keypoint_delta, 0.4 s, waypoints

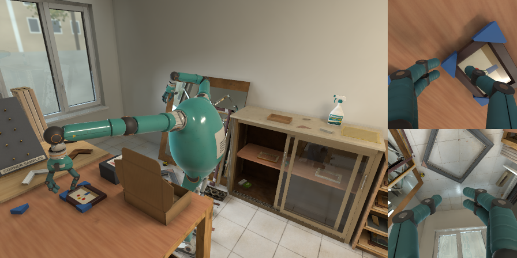R -219 509 1886, -29 93 22, -63 -2 -78, 35, tips 0 -27 146, 12 26 147, -12 26 147. L -526 586 770, -3 100 -1, 97 4 24, 42, tips 0 30 146, 12 -29 147, -12 -29 147. Base. Camera 637, 1 38 93, 100 -2 0

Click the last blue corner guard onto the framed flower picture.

R499500500498501497504501504t500500500i500500500m500500500 L454466547518518488417470440t500530499i500471499m500471499 B500500500
